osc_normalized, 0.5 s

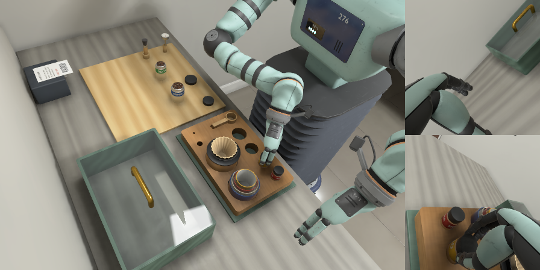R 362 149 837, 0 2 -100, 82 57 1, 26, tips 13 19 104, 20 58 106, 5 59 105. L 480 382 1000, 0 0 -100, -100 0 0, 81, tips 13 10 103, 18 -89 104, 3 -89 105. Base. Camera 815 417 1529, -37 -49 -79, -85 53 8

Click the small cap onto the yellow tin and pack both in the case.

[0.000, -0.002, -0.002, 0.000, 0.000, 0.000, 0.02, -0.020, -0.209, 0.058, 0.013, 0.145, 0.026, -0.003, 0.128, 0.026, 0.000, 0.000, 0.000, 0.000, 0.000, 0.000, -1.00, 0.000, 0.000, 0.000, 0.000, 0.000, 0.000, 0.000, 0.000, 0.000, 0.000, 0.000, 0.000]
